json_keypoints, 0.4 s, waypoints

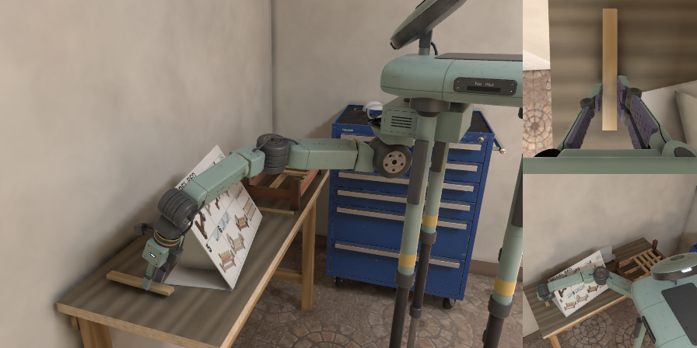R 620 623 42, 43 8 -90, 18 -98 0, 23. Base. Camera -106 1187 660, 52 -77 -36, -83 -55 -2
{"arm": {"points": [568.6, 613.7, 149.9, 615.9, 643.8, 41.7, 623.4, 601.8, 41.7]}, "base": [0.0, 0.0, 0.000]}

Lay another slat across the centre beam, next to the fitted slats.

{"arm": {"points": [517.9, 655.4, 296.3, 567.0, 679.1, 189.0, 571.5, 659.6, 188.6]}}
